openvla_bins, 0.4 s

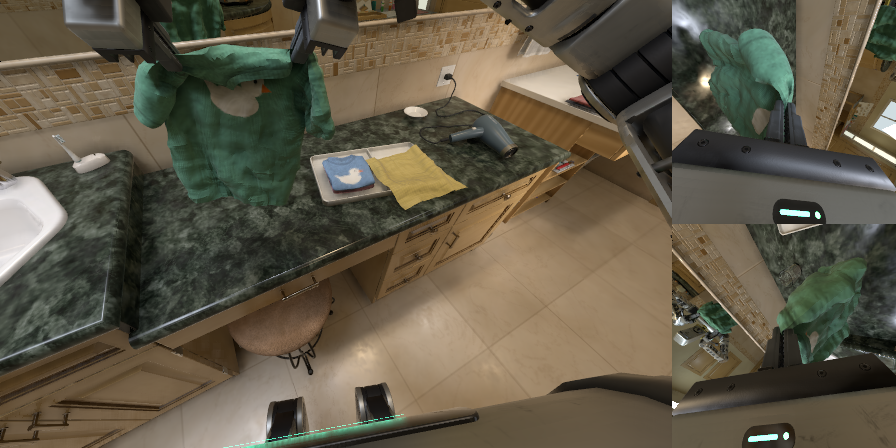R -53 -255 340, -44 0 90, 10 99 5, 3. L -228 -228 317, -13 -3 99, -5 -100 -4, 4. Base. Head -8 50. Camera 520, 0 -64 -77

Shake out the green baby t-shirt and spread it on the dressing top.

130 168 164 89 131 116 2 129 168 164 89 134 123 0 128 128 128 128 128
